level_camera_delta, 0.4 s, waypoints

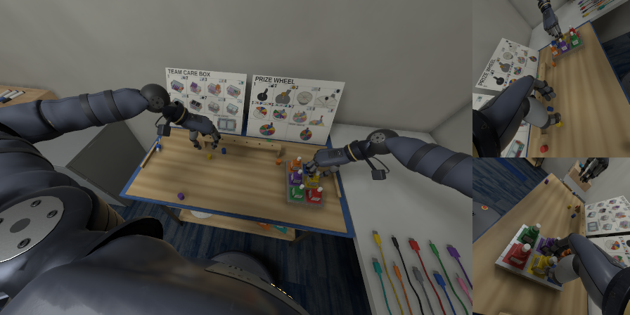R 312 525 317, 1 100 0, -97 1 23, 17, tips 14 32 123, 23 65 125, 5 63 124, -10 40 62, -21 39 56. L -110 432 385, 0 100 0, -98 0 -21, 34, tips 15 -22 125, 23 -71 125, 6 -71 126, -10 -40 66, -22 -39 60. Base. Head 23 53. Camera 625, 0 79 61, 100 0 0

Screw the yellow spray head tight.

R500500500501558501485t504520493i498487496m500491497r500501495l500501497 L500501501500500500499t500499500m500501500r500500499l500500500 B500500500
